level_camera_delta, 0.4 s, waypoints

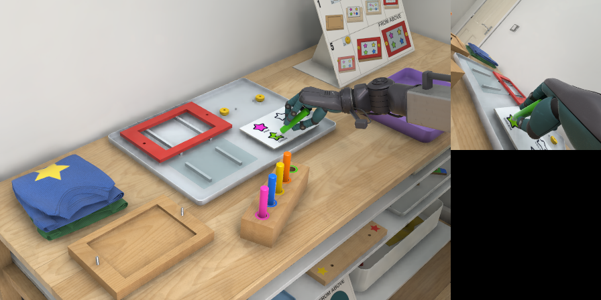R 190 773 1260, -56 82 13, -80 -58 15, 10, tips 14 34 122, 21 59 122, 4 59 123, -9 31 78, -18 32 70. Base. Camera 842, 2 56 83, 100 -3 0

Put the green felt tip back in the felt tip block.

R505488501500500500490t503510497i500492498m500501500r500500500l501500500
